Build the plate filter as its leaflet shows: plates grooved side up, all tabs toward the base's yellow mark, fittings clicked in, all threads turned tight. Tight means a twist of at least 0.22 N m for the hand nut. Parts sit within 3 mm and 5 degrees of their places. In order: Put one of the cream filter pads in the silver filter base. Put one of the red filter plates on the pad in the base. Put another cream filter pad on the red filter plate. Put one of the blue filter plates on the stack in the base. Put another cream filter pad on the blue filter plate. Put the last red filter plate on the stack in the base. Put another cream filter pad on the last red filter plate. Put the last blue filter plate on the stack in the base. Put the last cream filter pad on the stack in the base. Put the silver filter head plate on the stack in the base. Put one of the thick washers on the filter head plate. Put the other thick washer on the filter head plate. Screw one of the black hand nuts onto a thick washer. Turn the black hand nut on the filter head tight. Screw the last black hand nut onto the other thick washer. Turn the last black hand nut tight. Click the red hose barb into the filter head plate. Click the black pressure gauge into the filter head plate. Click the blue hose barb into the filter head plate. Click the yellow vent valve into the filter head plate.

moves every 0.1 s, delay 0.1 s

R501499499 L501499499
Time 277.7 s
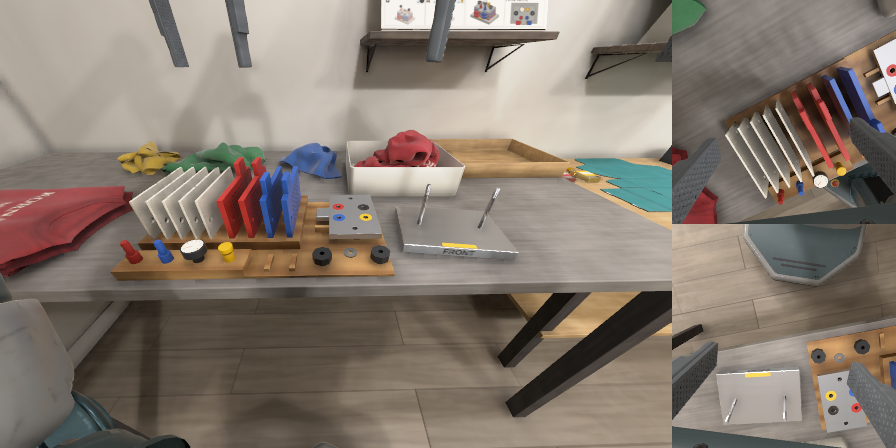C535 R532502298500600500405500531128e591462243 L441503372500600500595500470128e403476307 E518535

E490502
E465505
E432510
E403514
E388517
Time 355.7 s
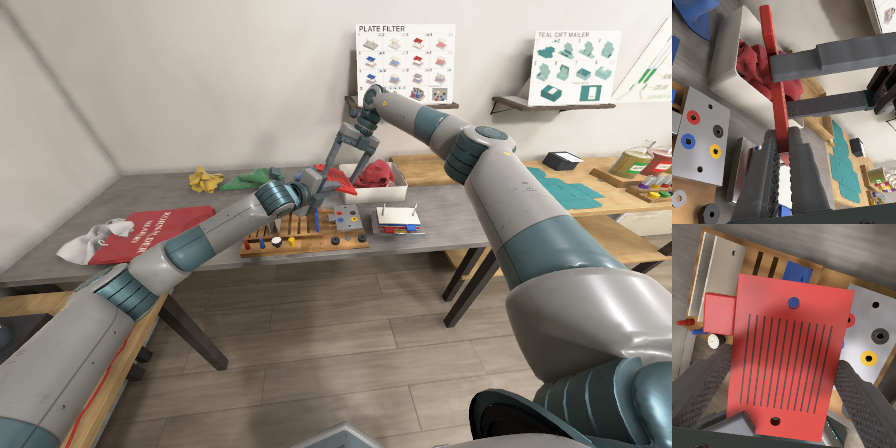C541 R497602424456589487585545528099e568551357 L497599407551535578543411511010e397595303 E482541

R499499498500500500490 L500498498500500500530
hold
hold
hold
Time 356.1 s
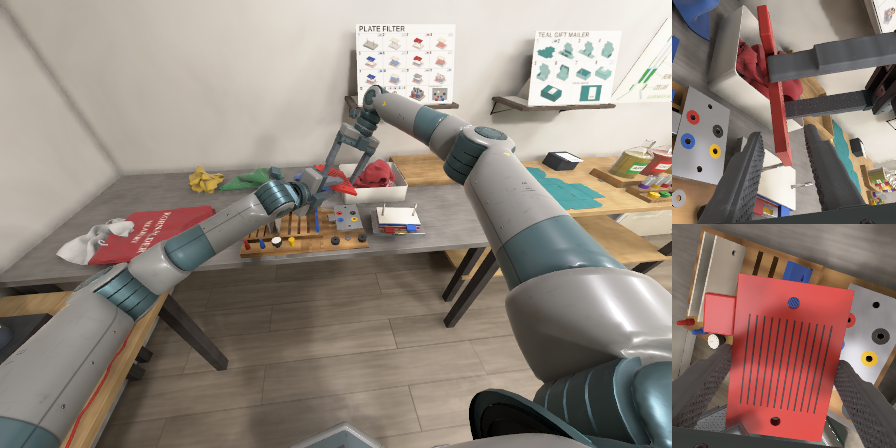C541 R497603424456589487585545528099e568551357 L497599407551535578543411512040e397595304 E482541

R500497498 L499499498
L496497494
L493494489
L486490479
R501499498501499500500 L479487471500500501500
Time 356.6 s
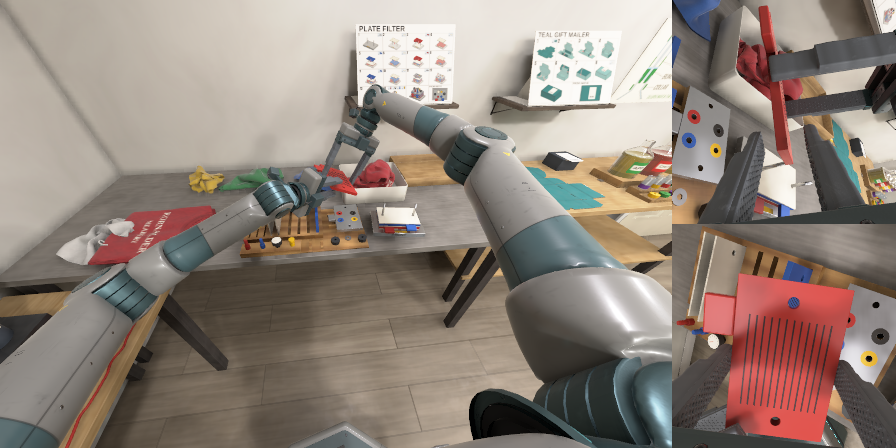C541 R497602424456589487585545528099e568551357 L496599406551535578543411512040e395595303 E482541

R508501498503495498500 L470491469499501506500
R519504498505489497500 L462498472497502512477
R539509497510479494500 L452512482495504522500
R557514497514469491500e524499494 L443525490493505530500
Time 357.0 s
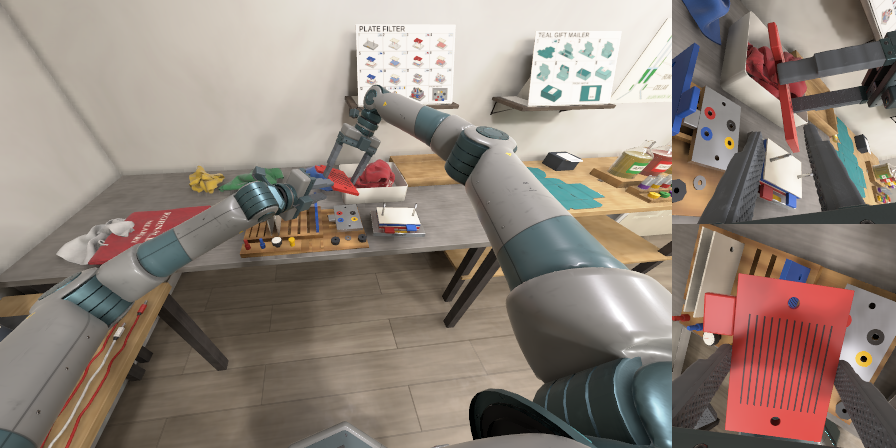C541 R499603424458590488584543533099e569551357 L488596398550538578548413512032e386592299 E482541

R571518497518461489500e533497493 L436534497491506537500
R578520498518456488500 L432537500490506540500
R581521498516454487500 L429537501490506541500
R581520498514453486500 L429536501490506541500
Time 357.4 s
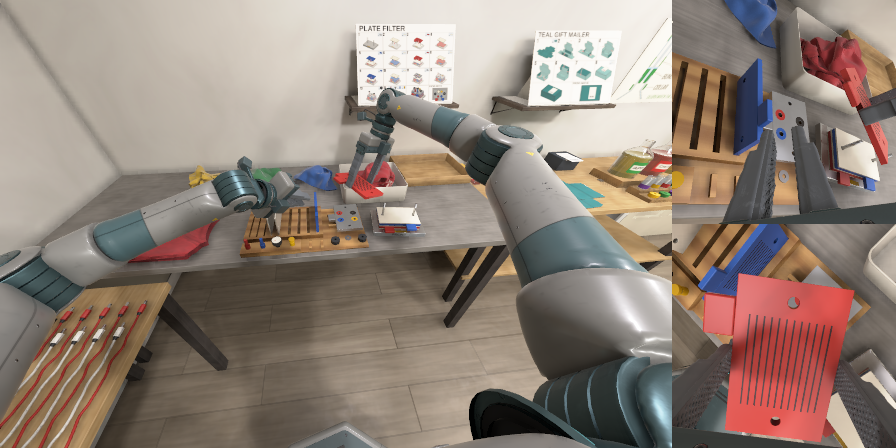C541 R520608424473596491567526570099e580549355 L469605396536561571577437515017e376575298 E482541

R579520497512454485500 L429535500490505540500
R575521497510456485500 L433532500490505538500
R560523498507464488500 L446525500492504531500
R543524499505474491500 L461517500494503523500
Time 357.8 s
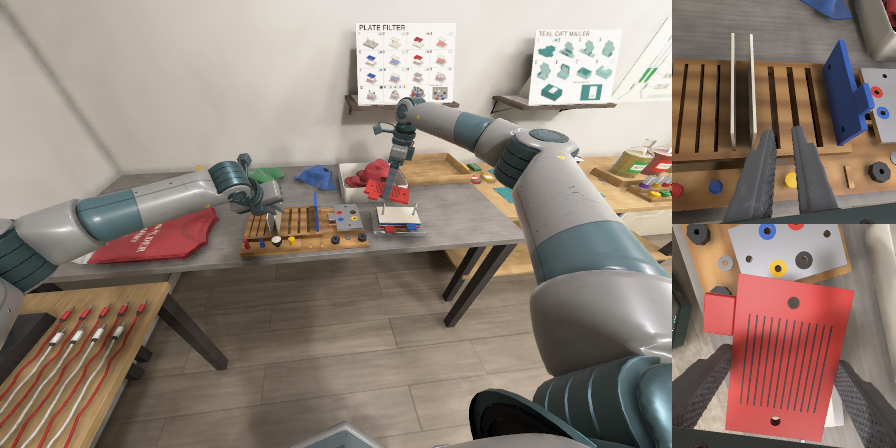C541 R545615424491600497525506597099e593550351 L446617396509578562597478513017e375563299 E482541

R523521499 L477510499
R510515498 L488504499498500507500
R502508498501498499500
R500503498
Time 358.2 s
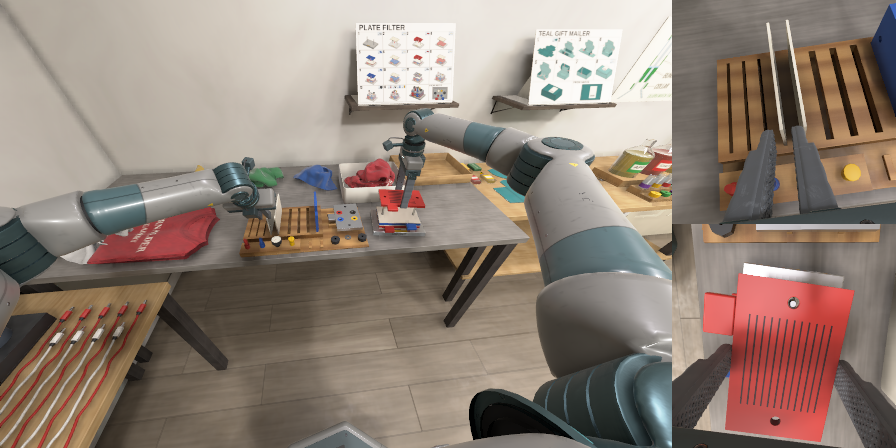C541 R556623424499600500503500600099e598553349 L436622396494582557599499511017e377559300 E482541

hold
hold
hold
hold
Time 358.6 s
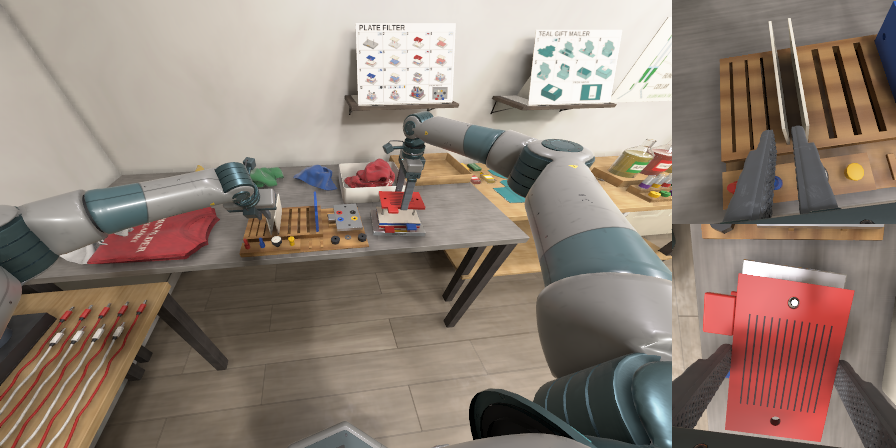C541 R557624424500600500502500600099e598553349 L436622396493582557599500512017e377559300 E482541

hold
hold
R499497499
hold
hold
R499498499
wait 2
R501500499 L499505503
R502501499 L498512508
R502503499499499500500 L498521514
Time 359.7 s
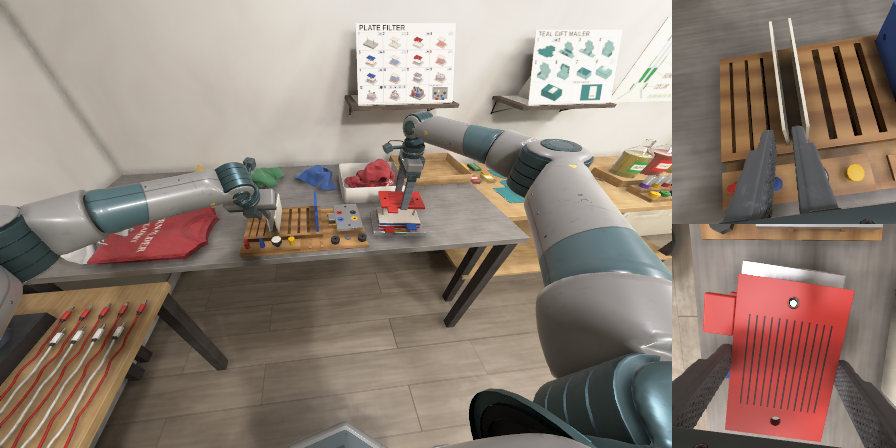C541 R557624424500600500502500600099e598553349 L436622397493582557599500512017e378559301 E482541

R501505499 L498526517
R499508499 L498525517
R499512499 L498521515
R499521498 L498515510501500500500
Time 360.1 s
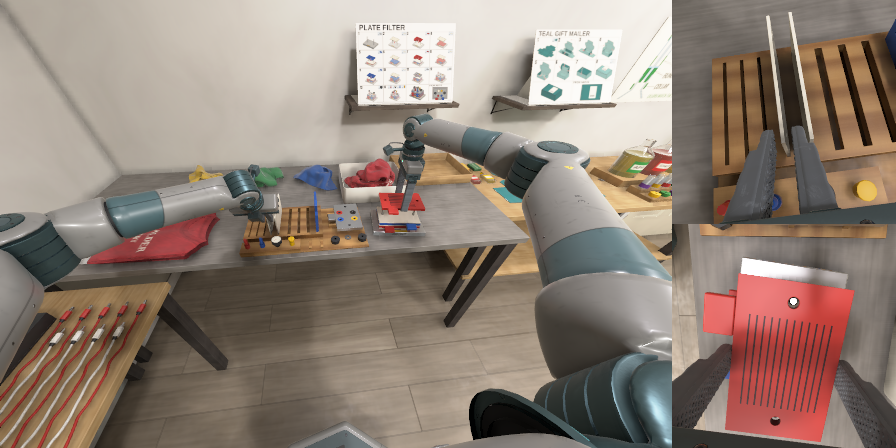C541 R557627424500600499501501600099e598554349 L435631403493582557599500512017e381564302 E482541

R500528498 L499509506501500500496
R500531498 L499504502
R500528499 L499501500501500500487
R499520499 L499500499
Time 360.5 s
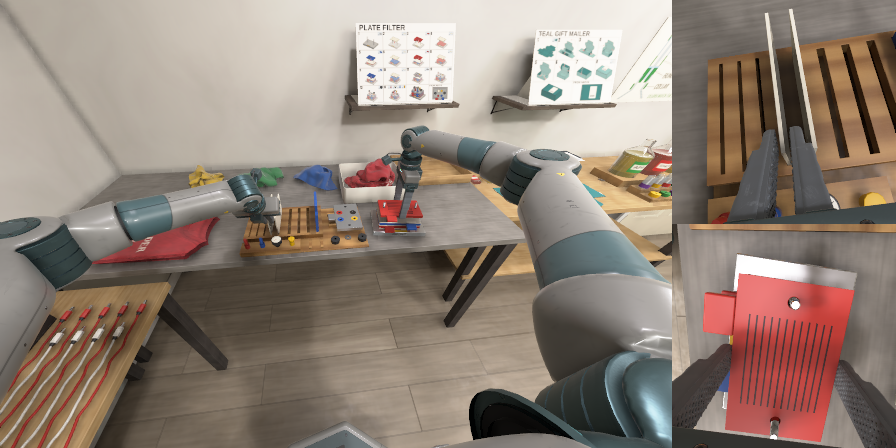C541 R557636424500600499501501600099e597558349 L435634405493582557599500512004e383566303 E482541

R499512498
R499505498
hold
hold
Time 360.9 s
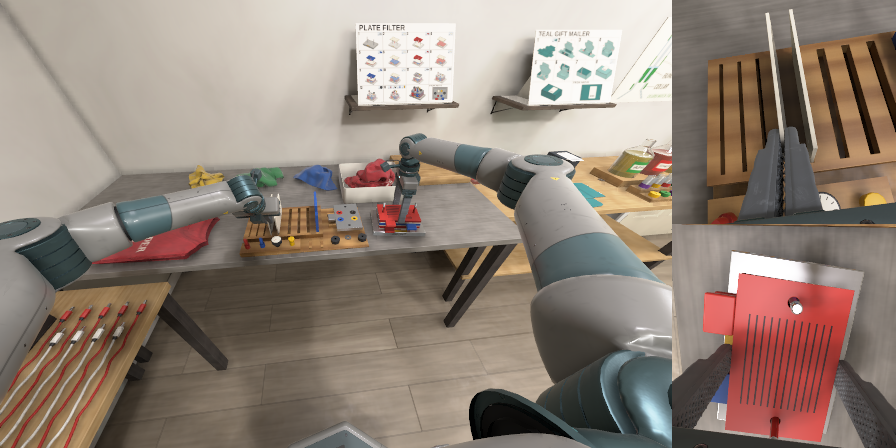C541 R557640424500600499501501600099e597561349 L435634405493582558599500512003e383567303 E482541

hold
hold
R500500499
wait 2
R500500499501500500515 L499496499
R500499499 L499491498
R499493498 L500481496
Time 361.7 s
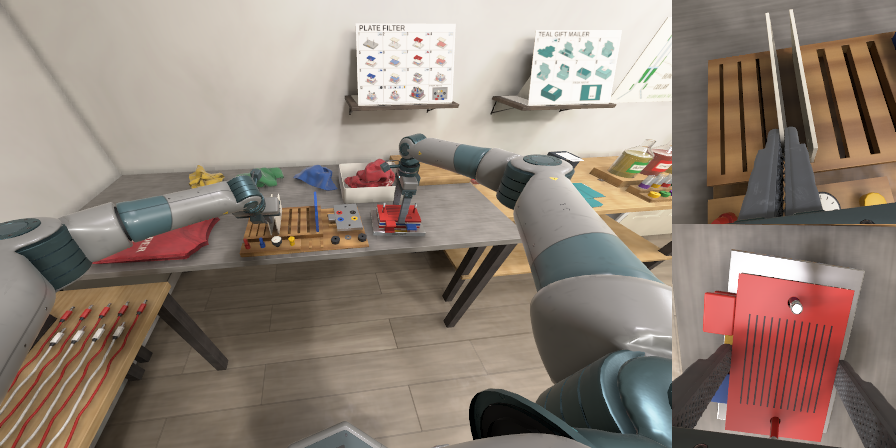C540 R557640424500600499501501600099e596561350 L435634405493581558599500512003e383567304 E482541

R499483498 L501469493
R498467498500501501500 L501457483
R495455498499503501506 L503448473
R484448498498510503500 L503442464499500499500
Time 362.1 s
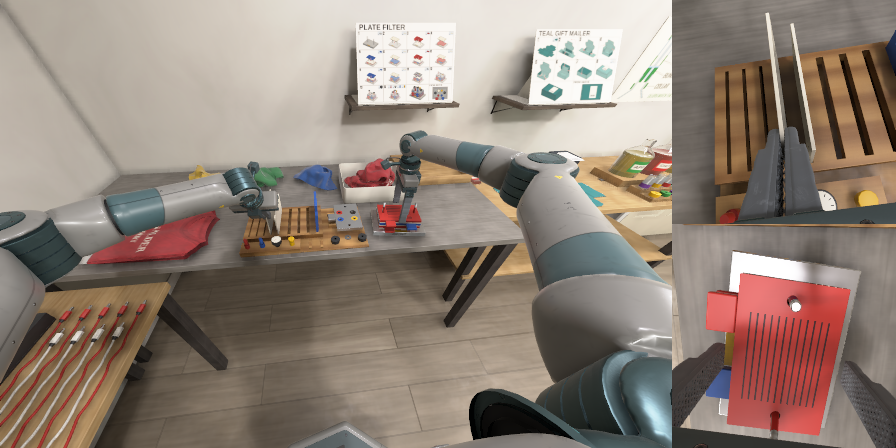C541 R557637424500600500501500600114e597559349 L435626403493581558599500512003e381562302 E482541

R470448498496518506500e480478508 L506440460
R454452499494528509500 L515446465500499494500
R441456500493536512500 L527455476502498488500
R433459500491541513500 L545471493505497478500
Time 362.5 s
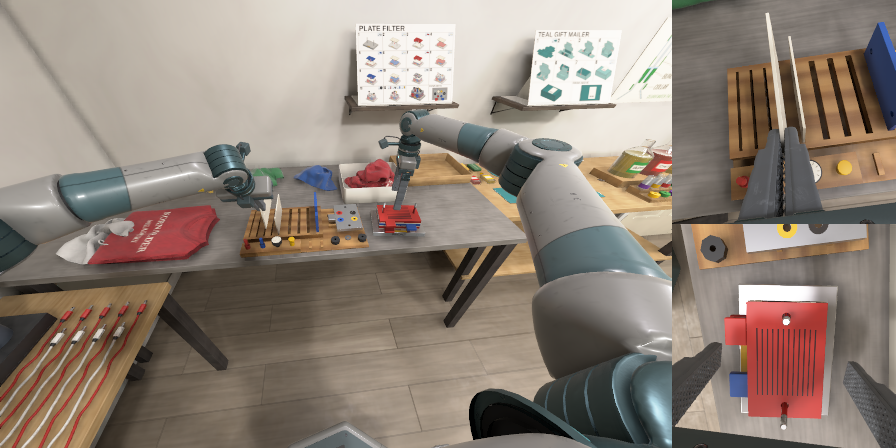C540 R550621424494600497518504598120e594553351 L437608392495581558599498512003e375552299 E482541

R430460500489543514500 L561483508507496470500
R430460500487543513500 L573492518509495463500
R430459500485543513500 L578495523510494460500
R431460499484541512500 L579495525511494459500
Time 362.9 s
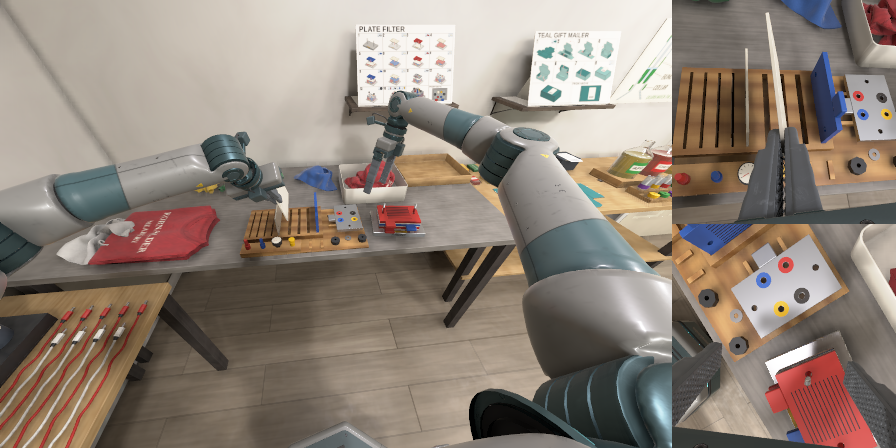C541 R528609425477597492559520578120e583549354 L455602393514576563594470516003e377556300 E482541

R435462499483539512500 L578494525511494458500
R447469499486531509500 L577493524511495459500
R462477499490523507500 L572493523510495461500
R478486499495513504500 L558494518509496468500
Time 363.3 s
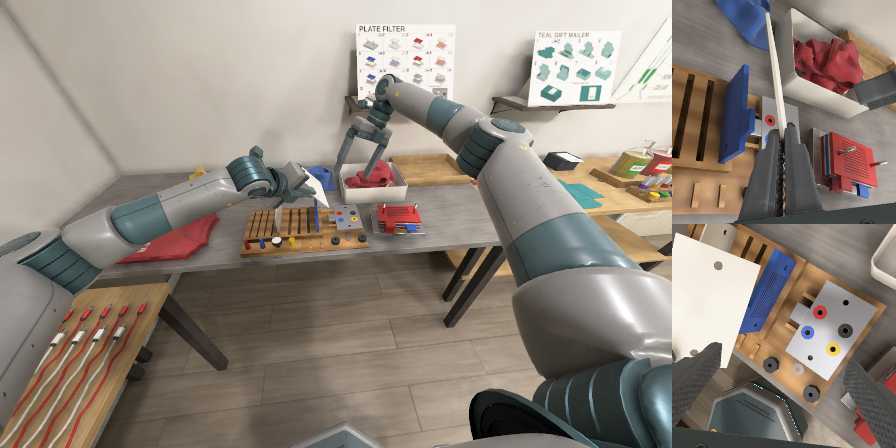C541 R507597425461591488582540541120e572546357 L480600402540556572570430516003e385575303 E482541

L541496513507496477500
R496496498 L523497507505497486500
hold
R498499498500500500500
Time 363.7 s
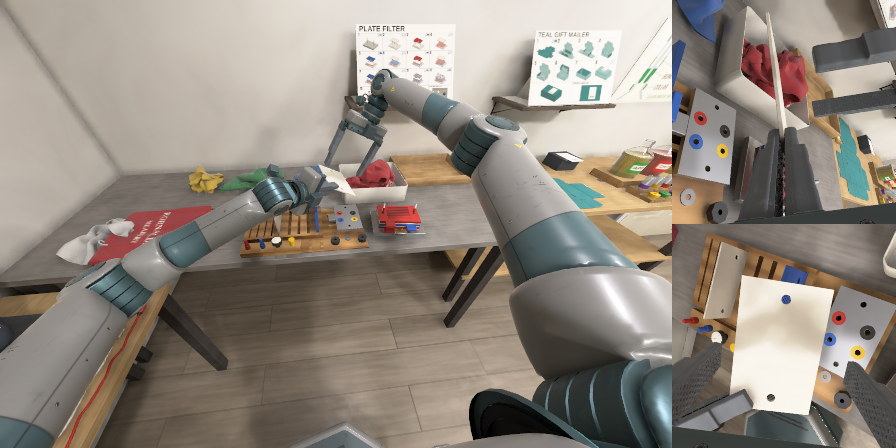C541 R502594425456589489584545529120e570546357 L496599407551537578545412512003e396593304 E482541

hold
hold
R500499498 L500499498
hold
